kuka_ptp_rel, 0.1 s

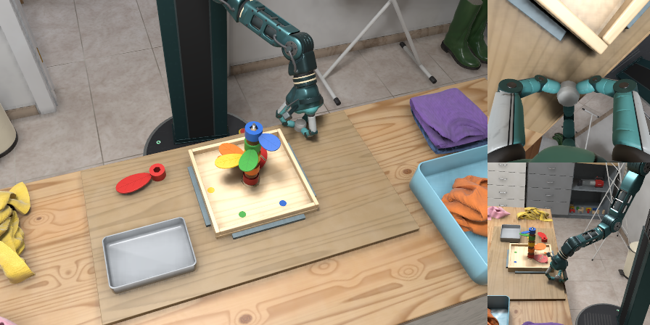R joints -37 15 67 -20 -46 -147, 447 243 17, 0 0 -100, -97 -24 0, 28, tips 0 -23 136, 19 11 136, -19 11 136. Torso joints 827. Camera 1278 -95 966, -61 13 -78, 18 98 3

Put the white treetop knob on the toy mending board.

PTP_REL {A1 0.00, A2 -0.05, A3 0.08, A4 0.01, A5 -0.01, A6 0.00}
GRIP(13.0)
SET_thumb({thumb_x 0.0, thumb_y -2.9, thumb_z 1.0})
SET_index({index_x 2.0, index_y 3.0, index_z 2.1})
SET_middle({middle_x -3.0, middle_y 3.0, middle_z 1.1})
